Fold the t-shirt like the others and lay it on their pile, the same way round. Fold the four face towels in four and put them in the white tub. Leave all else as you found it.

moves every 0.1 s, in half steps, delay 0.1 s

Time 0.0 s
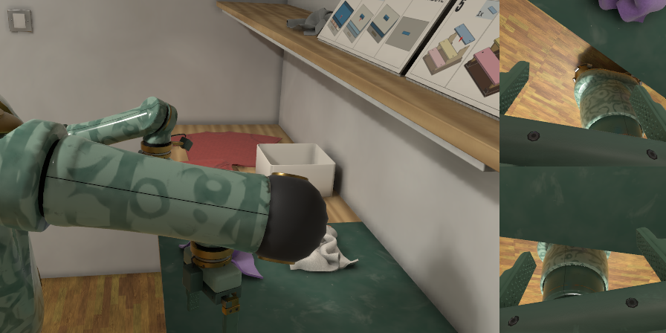C521 R491654441500600500551500414110e510571377 L457645538500600499552499414110e386608534

hold
B500501500
B501505499
B503509498
L499500502 B504514496
R499500502 B505519495
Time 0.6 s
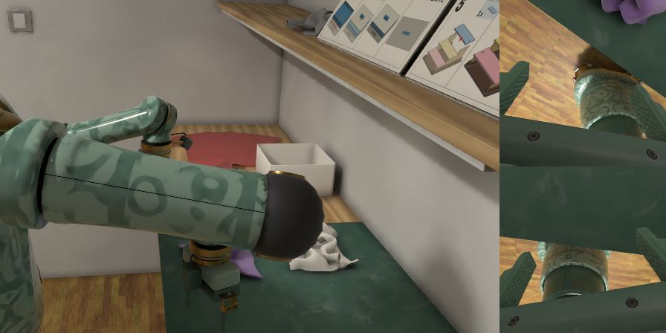C521 R490654444500600500550500414110e508571380 L456645542500600500551499414110e386608538

B507524494
R498498499 B508529494
B509533493
B510537491
B512541490
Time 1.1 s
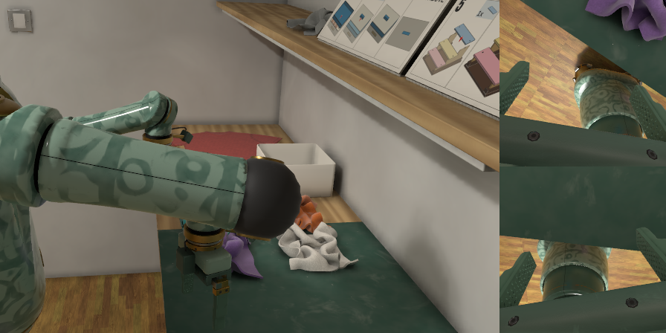C521 R486654458500600500548500412110e503571393 L455645556500600499549499413110e385608554

B513545489
B514548488
B515553488
B516557487
B516558486
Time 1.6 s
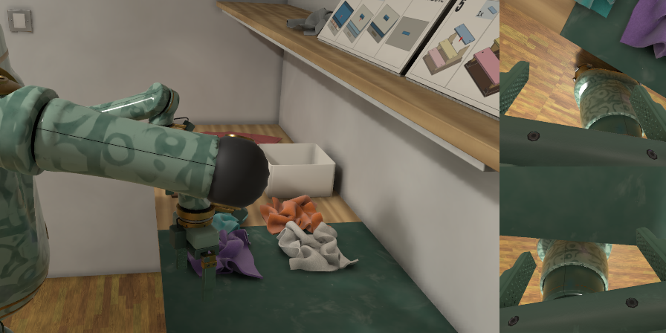C521 R481654480500600500544500410110e495571415 L454645580500600499545499411110e384608581

B518562485
B519564485
B519567484
B519569484
B520570483
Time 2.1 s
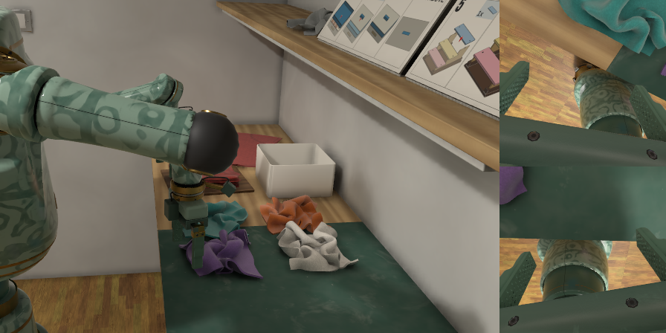C521 R475654510500600500539500408110e485571444 L454645611500600499540499408110e384608616

B521570483
B521573483
B521574483
B521574482
B521573482
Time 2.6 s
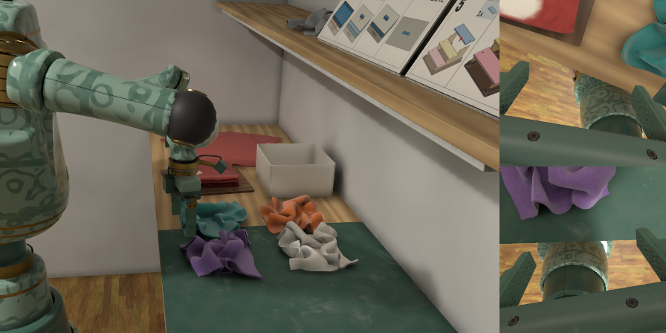C521 R471654544500600500533500406110e477571476 L457646646500600499534499406110e387608655

B521573483
B521572483
B521572483
B520570484
B520569484
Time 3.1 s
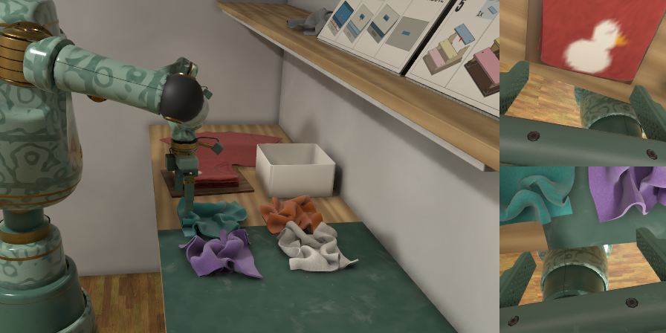C521 R469654577500600500527500404110e471571510 L461646680500600499528499404110e392608694

B520567484
B519565484
B517562485
B517561486
B517558486
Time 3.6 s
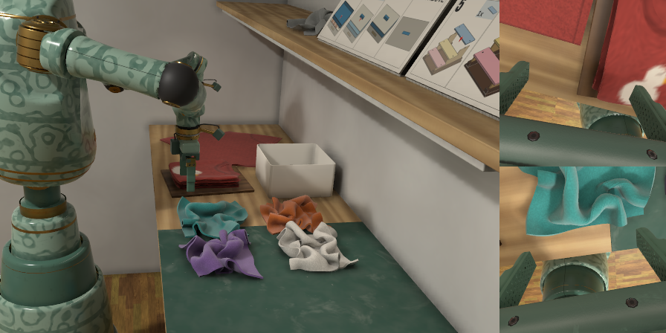C521 R469654607500600500521500402110e467571540 L467645710500600499522499403110e399608728

B515553487
B514550488
B513547489
B512543490
B511539491
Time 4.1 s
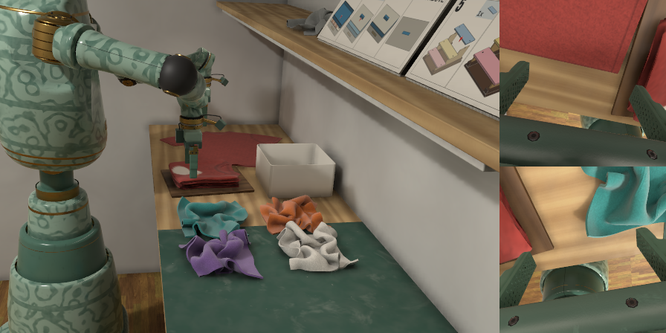C521 R470654630500600500517500401110e465571563 L473646733500600499518499402110e406608753

B510535492
B508530493
B507525494
B506520495
B505516496
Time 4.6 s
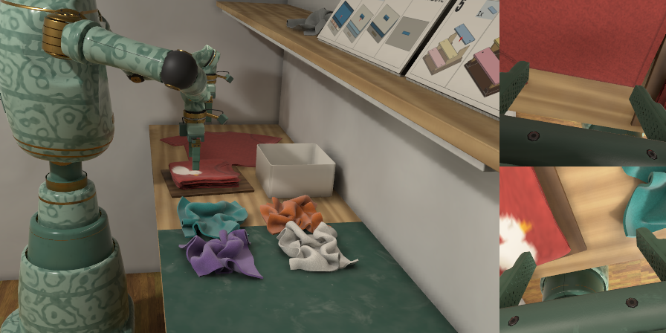C521 R472654643500600500515500401110e465571576 L477645746500600499515499401110e410608768

B503512497
B502507499
hold
B503502500
B508505500
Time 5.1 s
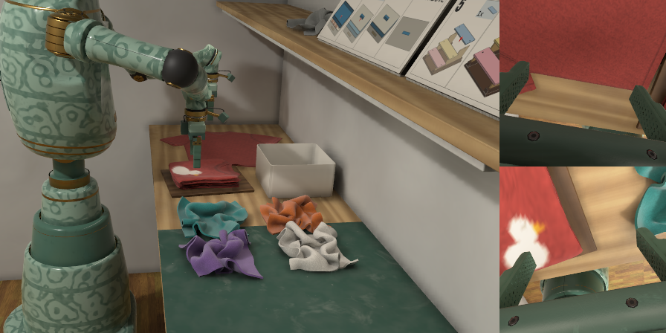C521 R472654646500600500514500401110e465571579 L478645749500600499515499401110e411608772

B513509500
B517513500
B520515500
B523517500
B525518500
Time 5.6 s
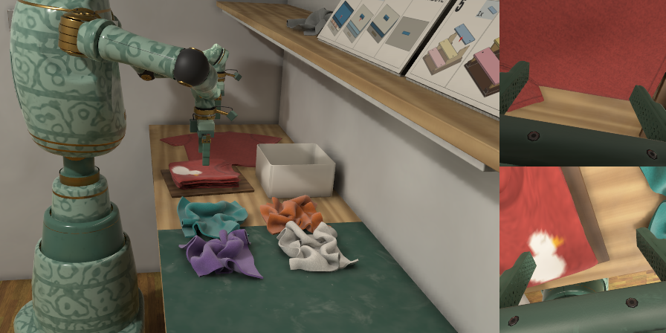C521 R481654654500600500514500401110e473571588 L486645757500600499515499401110e420608780

B526519499
B526519500
B524518500
B521516500
B519513500
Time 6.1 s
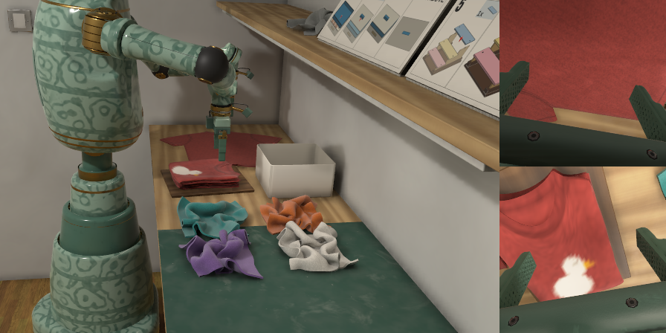C521 R492654666500600500514500401110e485571599 L498646769500600499515499401110e431608792

B515511500
B511508500
B506504500
L496498499
hold
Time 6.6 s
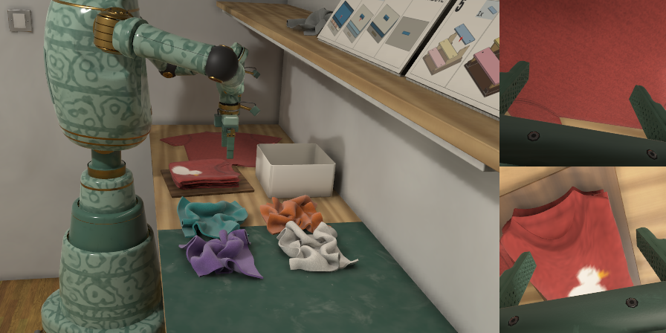C521 R497654670500600500514500401110e489571603 L502646773500600499515499401110e435608796

hold
hold
R496500507500506500497 L491502502500506500497
R492502512500514500492 L479504502500514500492
R488504519500520500500 L467508505500520500500
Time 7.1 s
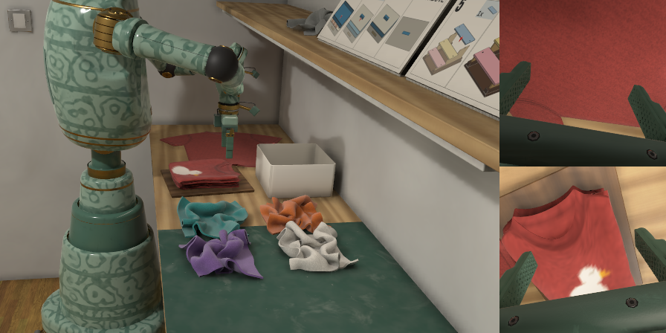C521 R496654671500600500509500400102e489571604 L500646773500600499510499401102e433609797

R484506524500524500494 L462510509500524500494
R481508528500530500500 L455512510500530500500
R481508530500532500494 L452514508500532500494e454512513
R480506532500532500500 L450514508500532500500e453512511
R482508532500532500493 L449514510499532502494e453510511
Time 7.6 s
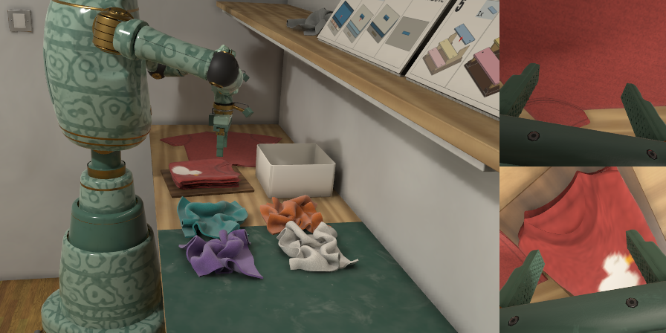C521 R491656678499600499482499402090e490576610 L488649775501600499483500401090e422612801

R482508532501532498500 L451514510499532502500
R480508532501532498494 L452514508502532501494
R480508532500532500500 L450514508502534501500
R480508532500532500494 L449514510500534500494
R482508532502532501500 L452514508499532502500e450504506
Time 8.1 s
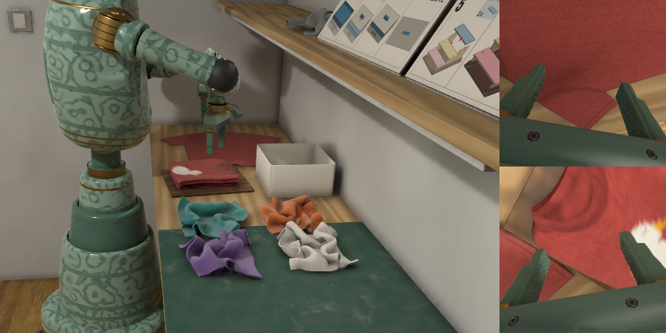C521 R486658687500600499453499411071e490582618 L475653777501600499454500411072e408613804

R483508530502532501494 L452514508499532502494e451504502
R483506530501532498500 L452516508500532500500
R480508532501532498494 L449516510502532501494
R480508532500532500500 L449514510502532501500
R480508532500532500493 L452514508499532502494e448496501
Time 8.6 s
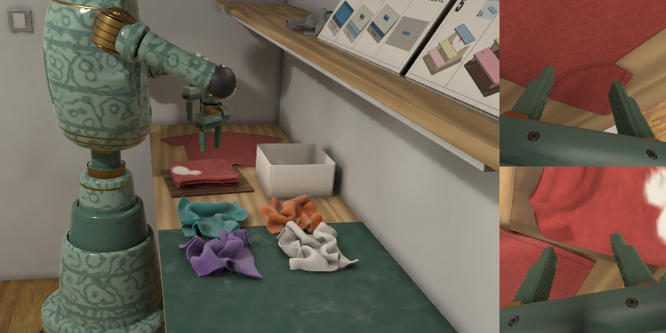C521 R481661696500600500429500430059e488588625 L461657780500600500429500429060e394612805

R480508532500532500500 L452514508499532502500e447496496
R481508530500532500494 L450514508500532500494e444492498
R480508532500532500500 L450514508500534500500e444490498
R482508532501532498494e497508532 L449514510500534500494e447488496
R482506532502532499500e500496535 L451514510502532501500e447486495
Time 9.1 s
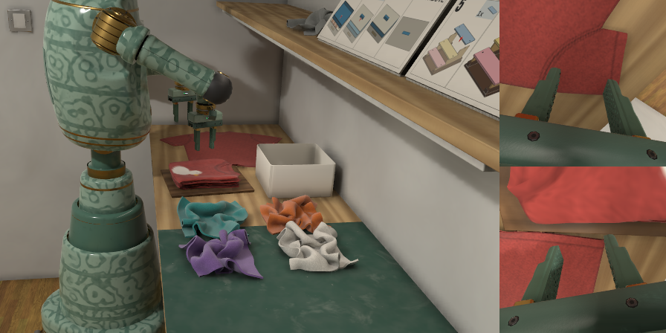C521 R476663704500600499411500454040e486593634 L448661782500600499411500454042e379610804

R483506530502532501495e498496535 L452514508502532501495e448484493
R483508530500530500500e495504532 L454514507500530500500e450484491
R484508526500528500497e493504529 L458512506500528500497e455486491
R485506521500522500500e497500524 L465510506500524500500
R490502514500516500500e499498516 L474506505500516500500
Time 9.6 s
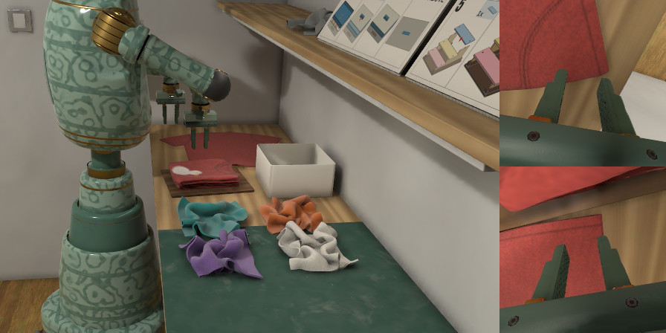C521 R471665711500600500402500479032e485593642 L437665784501600500402501479034e366606801

R493500508e500500508 L485504502501508502500
Re499500502
L500500500500500500500
hold
hold
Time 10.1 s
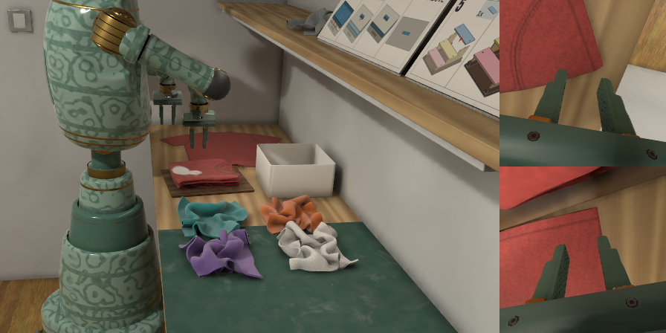C521 R471665713500600500402500482032e485593643 L435665785500600500402500483034e365606801

R501510498 L500508500
R499522498 L498520499
R497532497500502500500 L498532499
R497540497 L498540499
R497544495e489516501 L498544501e497520476
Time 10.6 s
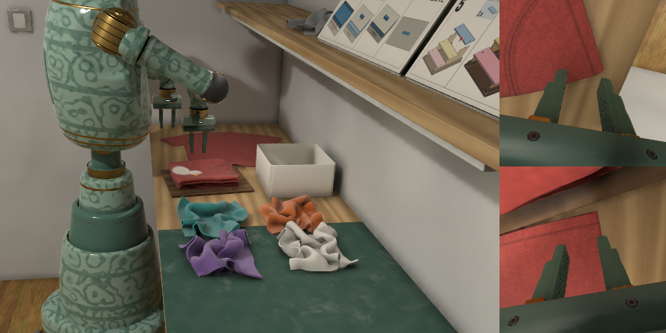C521 R470672712500600500401499483032e483596643 L435672785500600500402500483034e364608798

R497544495e494508505 L498542501e495520475
R497536497502500499500e495506503 L496534499
R497524497e494510500 L498524499
R499512498 L500512500
hold
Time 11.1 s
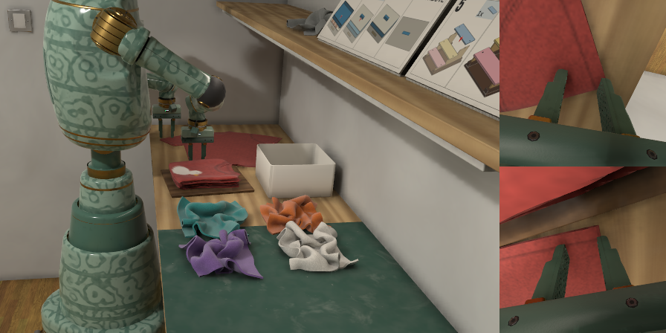C521 R470680711500600500401500483032e481599644 L434680785500600500402500483034e364612794

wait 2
R498500499 L498500499
R500502500 L498502499
R500504500 L500504500
R500504500 L500504500
R498506499 L500504500
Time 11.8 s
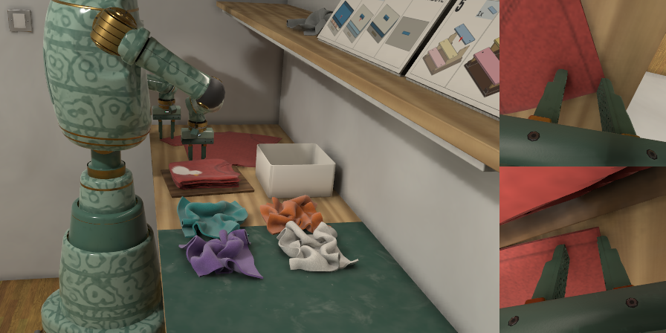C521 R470681711500600500401500483032e481599644 L434681785500600500402500483034e364612794

L498504499
R500504500 L500504500
R502504501 L500504500
R500506500 L500504500
hold
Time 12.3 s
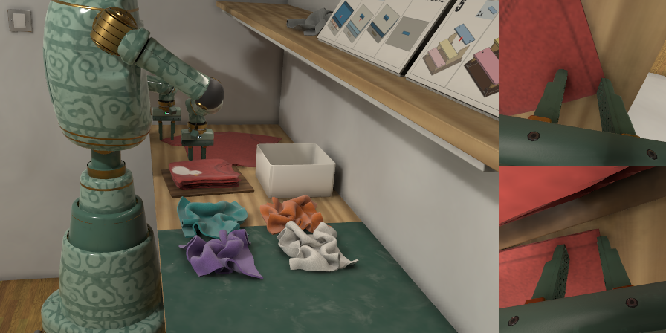C521 R470682711500600500401500483032e481600644 L434682785500600500402500483034e364612793

R500504500 L500502500
L500502500
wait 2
R500504500500500500494 L500502500500500500494
R502504499 L502502501
R504504499500500500496 L504504501500500500495
R504504499 L504504501
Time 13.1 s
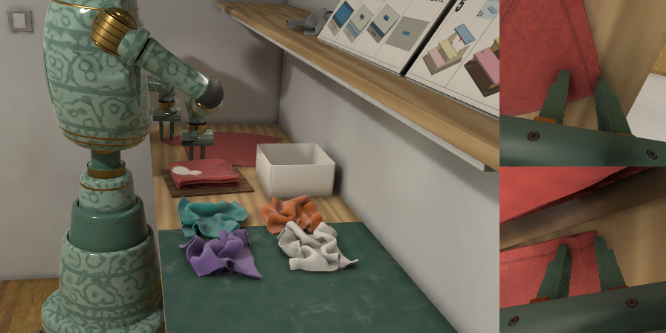C521 R470682711501600500401501483023e481600645 L435682785500600500402500483023e364612793

R504504499499500502495 L504504501500500500495
R506504500 L506502502
R506504500500500500495 L506502502500500500495
R506504500 L506504500
R506504500500500500497 L506504500500500500496
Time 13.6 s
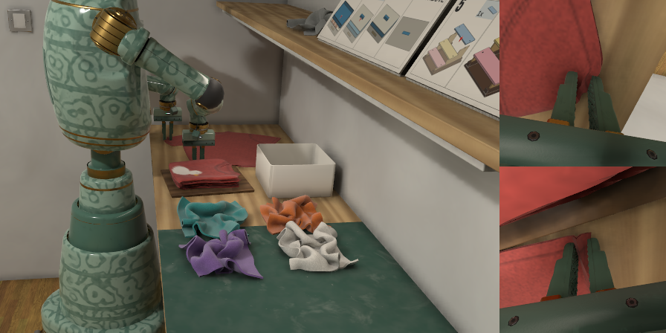C521 R471682711500600500401500483012e481600645 L436682785500600500402500483014e365613794

R506506500 L506504502
R506504500500500500497 L506504502500500500497
R506504500
R506504500 L504502501
R506504500 L506504502
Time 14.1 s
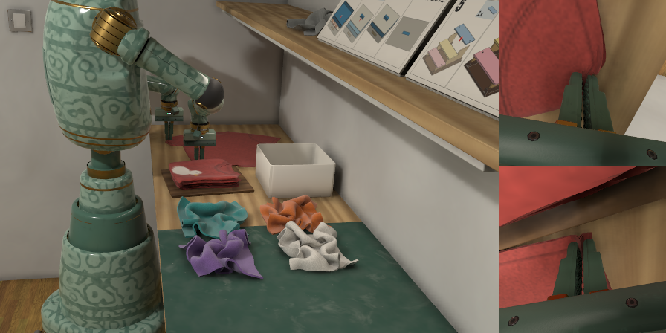C521 R472682712500600500401500483005e481600645 L437682785500600500402500483004e366613794

R506504500
hold
hold
hold
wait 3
R502500499 L502490501
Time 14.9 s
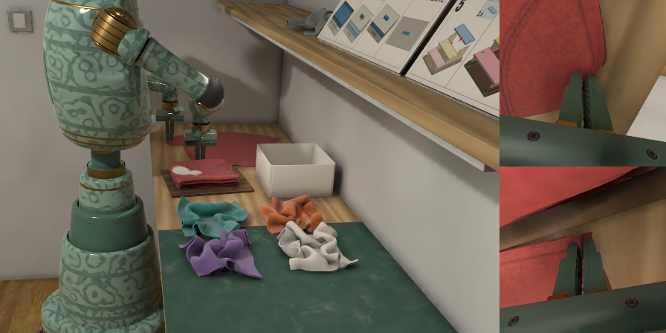C521 R472682712500600500401500483005e481599645 L437682785500600500402500483004e367613794

R504496499499500502500 L504478501499500502500
R504492499499500504500 L508468500501500504500
R504488499498500506500 L510462501501500504495
R504486499 L514462502499500504500
R506486502499500504500 L520460504499500504500
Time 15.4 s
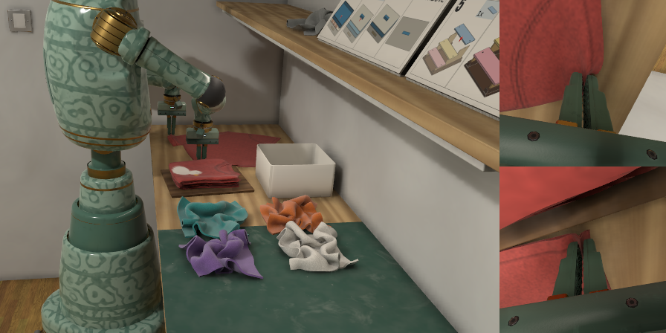C521 R474680712497600500402497483005e482598645 L440674786497600500402497483004e371611799

R508486502498500506500 L528460504499500504500e537494524
R512484502500500506500 L534458506498500506500e547496525
R514484502500500506500 L542460506498500506500
R514486502498500506500 L548462508500500506500
R518486503498500506500 L555466510
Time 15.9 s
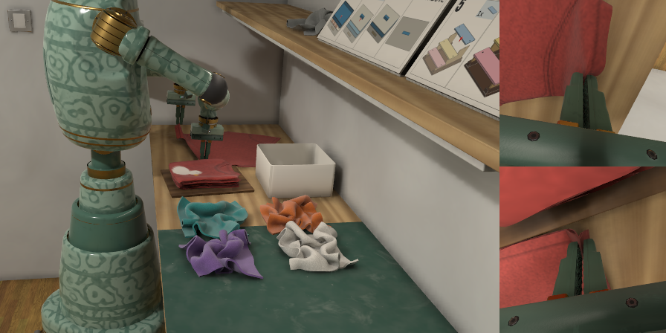C521 R477676712492600499402491483005e483596645 L450663787492600499402492483003e384609806

R520486502498500506500 L562470510499500504500
R522488503500500508500 L566474509498500506500e575500506
R522492503500500508500 L569478513498500506500e578504498
R524494503498500506500 L574486512499500504500
R524494505498500506500 L576494512499500504500
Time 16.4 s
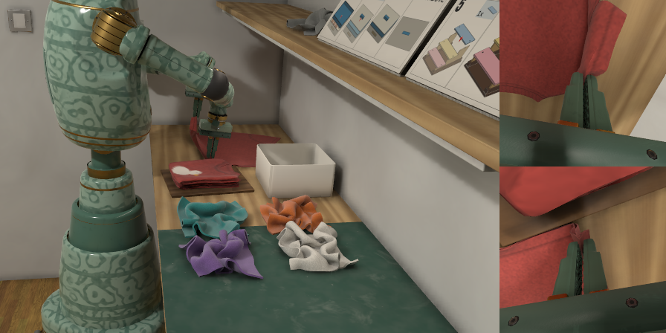C521 R483674713485599497403485483005e484593647 L468658791487599498402487483003e404609808

R524496505498500506500 L574500512499500504500
R522500503498500506500 L570506511499500504500
R522502503498500506500 L568514510501500504500e570514461
R520504504500500506500 L564522511501500504500
R520506504500500506500 L558528509501500504500
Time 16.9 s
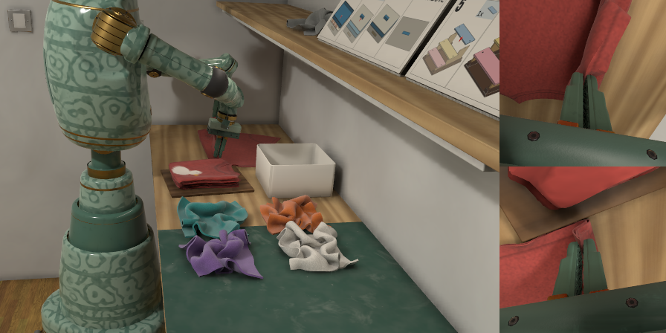C521 R489674714479598496404479483005e483593651 L486660794482598497403481483003e424611800

R516508501498500506500 L550530509501500502500
R514510502498500506500 L542534506501500502500
R512512502499500504500 L536536507499500502500
R508510502499500504500 L530538505501500502500
R506510500499500504500 L522538504501500502500
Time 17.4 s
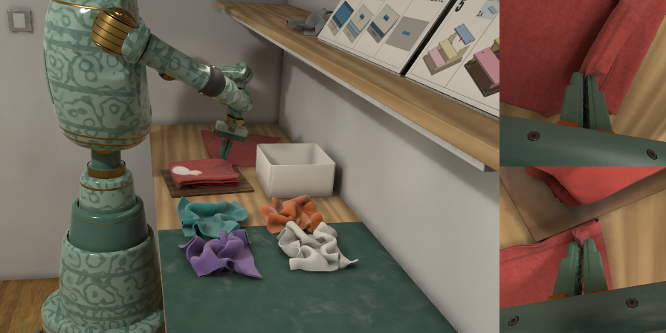C521 R492677715474596495405474483005e480594657 L498669796478597496404477483003e438610791

R506510502501500504500 L514538502501500502500
R504510501501500504500 L510538501499500502500
R502510501499500504500 L506536500499500502500
R501510498 L502530501
R500506500499500502500 L502518501502500501500
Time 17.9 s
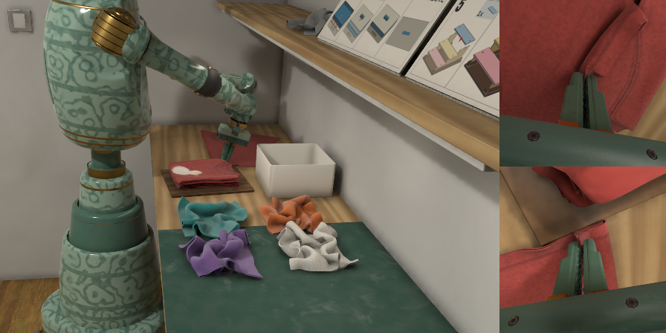C521 R493679715470595495406470483005e477595661 L501678796475597496405475483003e445608786

hold
hold
hold
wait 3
R498496499 L498488499499500502500
R498492499499500502500 L496476501499500504500
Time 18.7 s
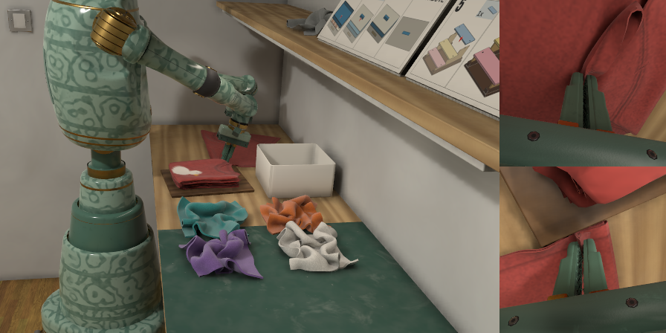C521 R493680715470595495406469483005e477595662 L501679796475597496405475483003e445608786

R496490499499500504500 L494470500498500506500
R494488498 L494470498498500506500
R492488498499500502500 L492472498498500506500
R490492497499500504500 L489478497498500506500
R488494498 L485486495498500506500
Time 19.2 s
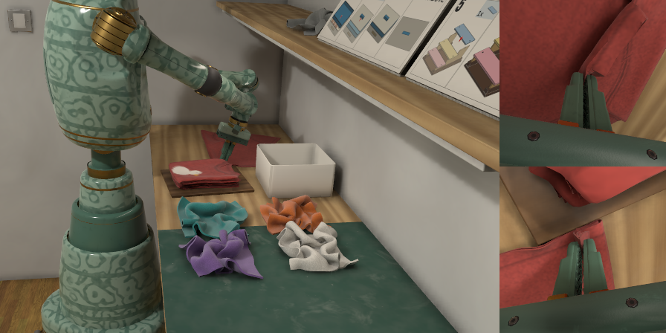C521 R492677715468595494407467484005e478594661 L499672796471596495406470483003e445608787

R488496498499500504500 L482496497498500506500
R490500497 L484506497498500508500
R490504499501500504500 L486516498498500508500
R492508500501500504500 L490524499500500506500
R494510498 L492528498501500504500
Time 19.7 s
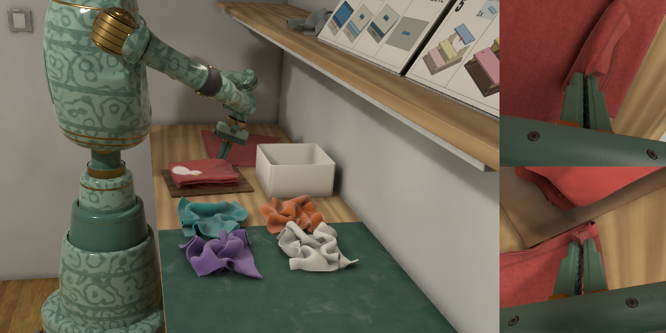C521 R490677715465593494408464484005e478595661 L495673796465594493408465484003e445608786

R496508499499500502500 L494528498499500504500
R496508499499500502500 L496524499
L500514500
hold
hold
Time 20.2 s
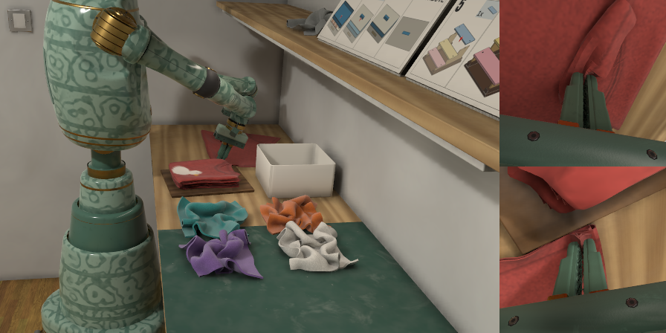C521 R489679715463593493409463484005e477596662 L495679795463593493409462484003e447608784

hold
R504500501 L504498501501500498500
R508500502501500498500 L510498501501500496500
R512500502500500494500 L516498503502500492500
R518500503500500492500 L518498501503502489500
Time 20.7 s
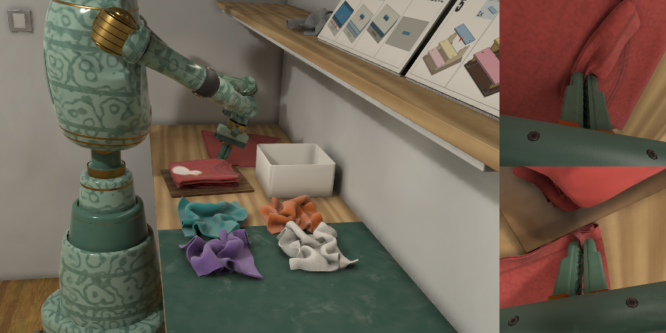C521 R491679715465593493408465484005e476595663 L497679796466594494408465484003e447607784

R522500504502500492500 L522498504504502487500
R522500504502500492520 L524500505502500488522
R522500503500500494500 L524500505501500490500
R524500503500500494500 L522500503502500492500
R524500505503500490500 L522498503502500492500
